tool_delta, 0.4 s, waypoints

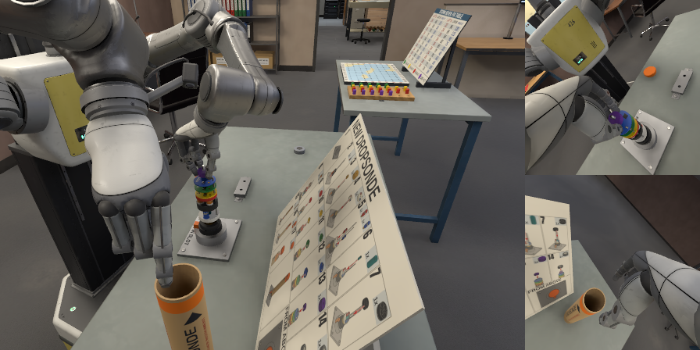R -118 253 266, 1 100 0, 32 0 -95, 48, tips 11 7 134, 16 95 135, 7 47 80, -11 43 71. L -140 358 617, 0 100 0, 77 0 -63, 19, tips 15 -31 134, 26 -67 135, 6 -65 135, -11 -44 63. Base. Camera 566, -1 52 86, 100 1 0

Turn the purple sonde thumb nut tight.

R500500500500501500499t500500500i500500500m499500500r500500500 L499500500500501513504t500502500i501498500m500498500r500500501 B500500499
